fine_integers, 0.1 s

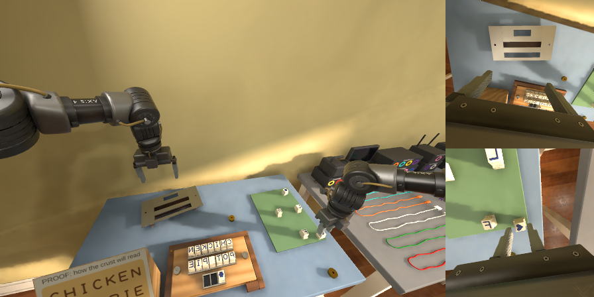R 385 -484 60, 0 0 -100, 6 -100 0, 31. L 597 139 263, 0 0 -100, 0 -100 0, 110. Base. Camera 138 -17 661, 83 -16 -54, -19 -98 0
38490,-48377,6029,-31400,-926,31,3073,59705,13928,26343,31413,-3,-13,11000,0,0,0

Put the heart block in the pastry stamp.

38516,-48401,5661,-31394,-937,25,3073,59719,13889,26342,31416,-4,-11,11000,3,0,4
